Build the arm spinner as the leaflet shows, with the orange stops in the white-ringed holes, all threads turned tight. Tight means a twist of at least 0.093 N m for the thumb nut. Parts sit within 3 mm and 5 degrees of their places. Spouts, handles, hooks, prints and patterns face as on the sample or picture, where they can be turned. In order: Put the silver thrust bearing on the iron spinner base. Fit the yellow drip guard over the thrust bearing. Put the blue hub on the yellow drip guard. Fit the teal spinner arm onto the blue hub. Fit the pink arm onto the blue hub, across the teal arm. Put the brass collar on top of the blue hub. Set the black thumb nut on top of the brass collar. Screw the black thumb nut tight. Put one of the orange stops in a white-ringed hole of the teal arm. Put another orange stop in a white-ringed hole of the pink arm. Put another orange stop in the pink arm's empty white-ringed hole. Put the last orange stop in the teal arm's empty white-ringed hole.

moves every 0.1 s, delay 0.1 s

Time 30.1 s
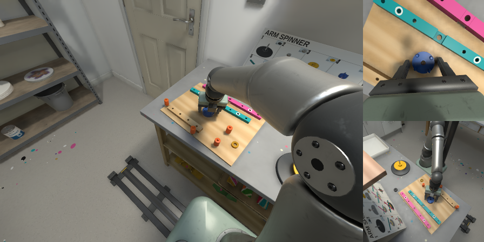C552 R532620359504596529599500488074e537525260

hold
hold
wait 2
R501491499
R503481497500501500500
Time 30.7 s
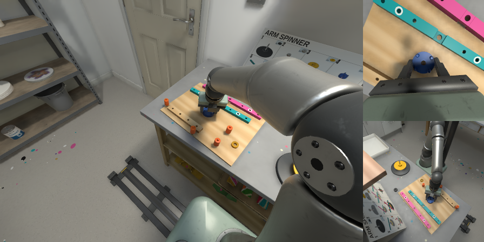C552 R532620359504596529599500488055e537525260

R513475488500505500500
R523473478500508500500
R530476469500510501500
R534482465500511500500
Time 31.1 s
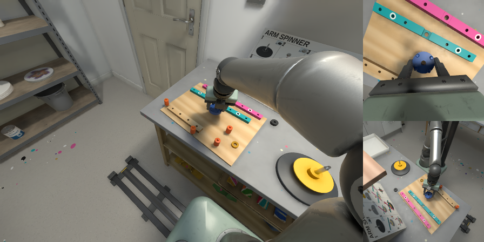C552 R539609352506595529598500479055e540522252

R536486464500512500500
R536488463499512500500
R537489464499511500500
R537490464499511500500e515500465
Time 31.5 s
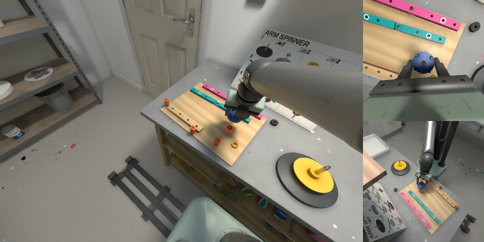C552 R555603335511596527593500462055e547519235

R536490463499511500500e515502464
R536490463499511499500
R537489463500512499500
R537489463500512500500
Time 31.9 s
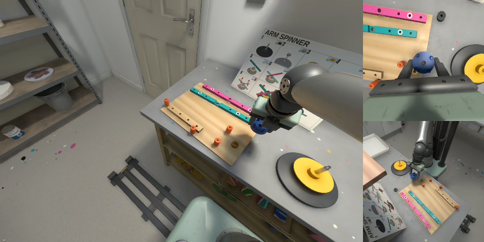C552 R572598319515596525585500447055e553520219

R537489463500511500500
R536489464499511500500e504507471
R536490463499511500500
R537491463500511500500
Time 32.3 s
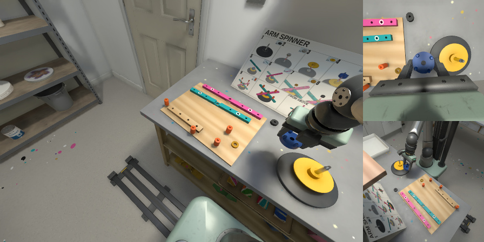C552 R588593302519596522574501433055e555523204

R536493464500511499500
R534497466499511499500e496506483
R525503474499508500500
R515507485500504500500
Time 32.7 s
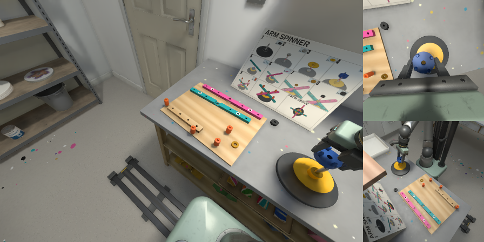C552 R603591287523596518562500422055e554526194

R507506493500502500500
hold
hold
hold
hold
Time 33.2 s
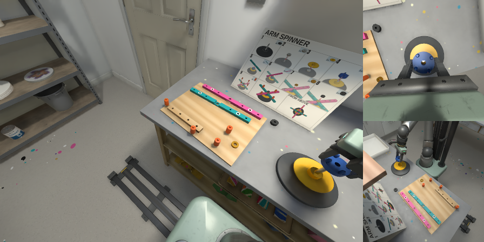C552 R606593284523596518560500420055e553526193

hold
hold
R500500501
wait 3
R500501500
R500503500
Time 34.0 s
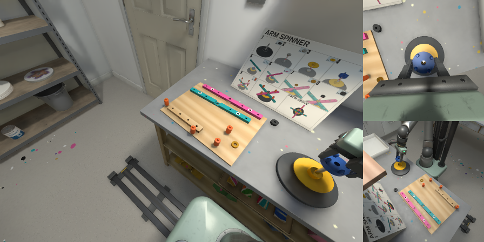C552 R606593284523596518560500420055e553526193

R501505500500500499500
R501505500
R500505501
R500505500
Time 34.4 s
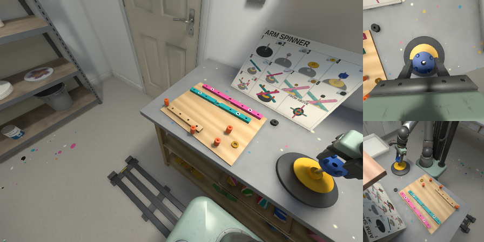C552 R606595284524596518560500420055e553526193

R500506500
R500505500
R500504500
R500503500
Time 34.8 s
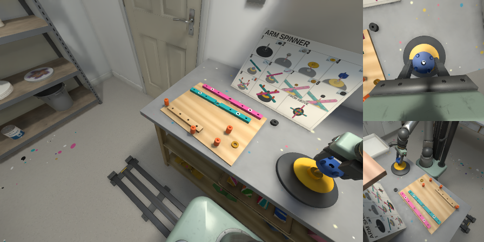C552 R606597284524596518560500420055e553526194

R500503500
R500504500
R500505500
R500505500
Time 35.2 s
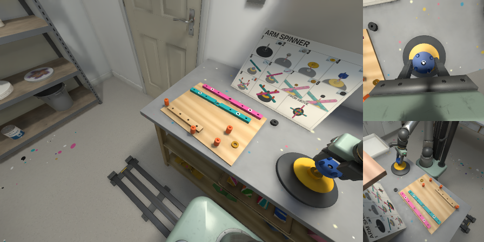C552 R606599284524596518560500420055e553526194

R500501500
hold
hold
R500506500
R500513500
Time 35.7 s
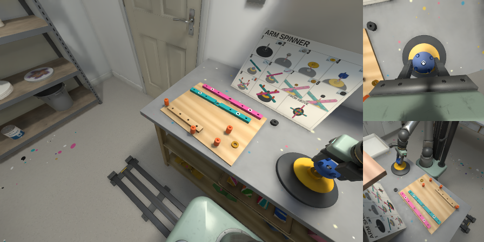C552 R606600284524596518560500420055e553526194

R500515500
R500514500
R500510500
R500506500
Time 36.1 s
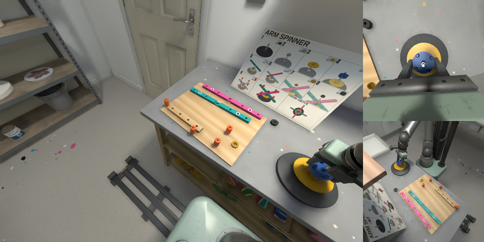C552 R606606284524596518560500420055e553525196

hold
hold
hold
R500500500500500500517
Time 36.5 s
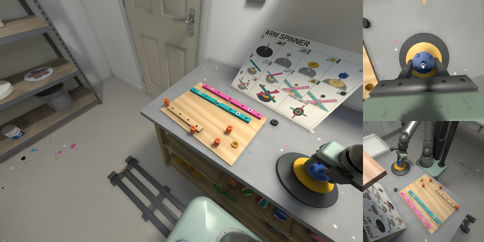C552 R606607284524596518560500420055e552525197

hold
hold
hold
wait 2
R500491500e503502495
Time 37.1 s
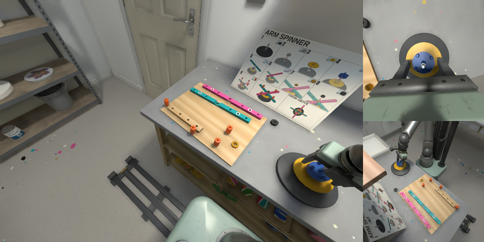C552 R606607284524596518560500420072e552525197

R499481501e504503493
R496472505500496500500
R492467512500491500500
R486471520500487500500
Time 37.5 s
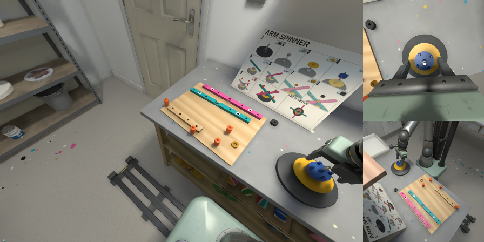C552 R605600285523596518562500422072e554526194

R481479528500484500500
R478488533500482500500
R476496534500482500500e511495519
R476501534500483500500
